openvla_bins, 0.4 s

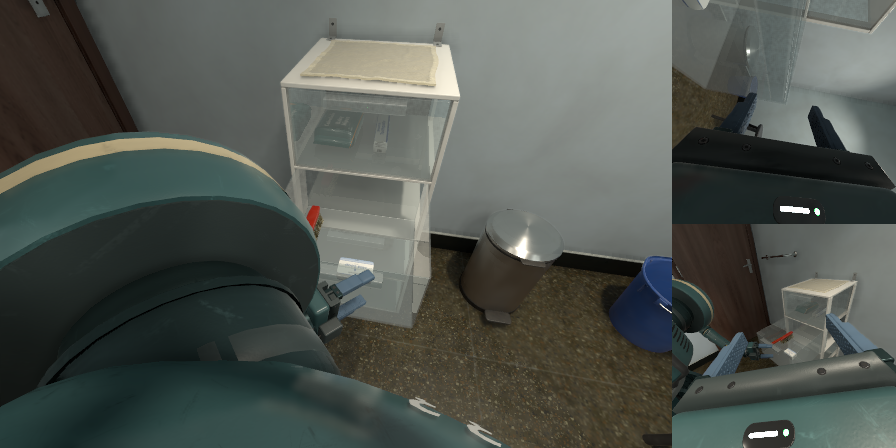R 344 21 151, -58 -52 63, 80 -50 33, 110. L 49 123 565, 82 -33 47, 12 -71 -70, 72. Camera 679, 0 -71 -70

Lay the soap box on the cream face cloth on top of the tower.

128 128 128 128 128 128 255 165 103 101 146 134 156 198
